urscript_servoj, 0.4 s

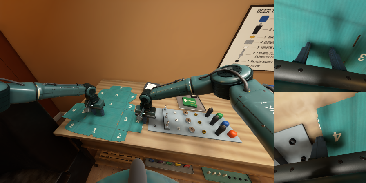R joints 97 12 -124 85 102 -58 80, 473 -46 12, 0 1 -100, 22 98 1, 0. L joints 95 39 -123 79 100 -61 24, 535 267 15, 3 -1 -100, 20 98 0, 50. Torso joints 369. Base. Camera 114 -1 513, 81 0 -59, 0 -100 0
servoj([1.6971, 0.2071, -2.1667, 1.4755, 1.7784, -1.0180, 1.3910]) # right
rq_move(255) # right
servoj([1.6637, 0.6805, -2.1392, 1.3750, 1.7479, -1.0562, 0.4266]) # left
rq_move(139) # left
set_torso([0.369])
set_base([0.000, 0.000, 0.0000])

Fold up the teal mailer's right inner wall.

servoj([1.7019, 0.2069, -2.1546, 1.4678, 1.7814, -1.0213, 1.3809]) # right
rq_move(254) # right
servoj([1.6391, 0.6789, -2.1457, 1.3642, 1.7544, -1.0487, 0.4218]) # left
rq_move(138) # left
set_base([0.000, 0.000, -0.0002])
